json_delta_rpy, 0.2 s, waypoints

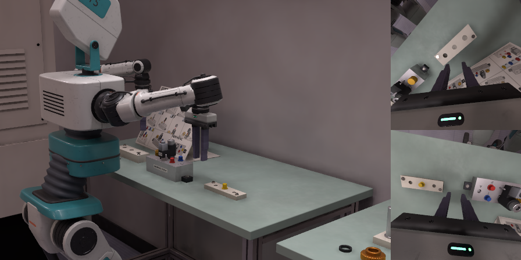R 380 -251 924, 0 1 -100, -2 100 1, 32. L 412 180 956, 0 0 -100, 52 85 0, 38. Base. Camera -839 -1777 1462, 60 77 -22, 79 -62 0

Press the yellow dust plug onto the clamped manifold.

{"right": {"position": {"x": 1.0, "y": -55.3, "z": -6.0}, "rotation": {"roll": -0.5, "pitch": 0.0, "yaw": 0.0}}, "left": {"position": {"x": 0.0, "y": -0.2, "z": 0.0}, "rotation": {"roll": 0.1, "pitch": 0.0, "yaw": 0.0}}, "base": {"forward": 0.1, "left": 0.1, "turn_left": 0.0}}
